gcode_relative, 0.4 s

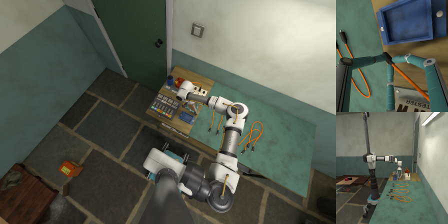R 508 15 34, -6 -44 -89, 67 65 -36, 13, tips 0 -21 200, 9 1 196, -8 1 196. Base. Camera 44 25 1069, 32 17 -93, 47 -88 0

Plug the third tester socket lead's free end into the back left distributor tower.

G91 G1 X11.9 Y28.8 Z59.1 A12.0 B-10.1 C-5.3 S11.9
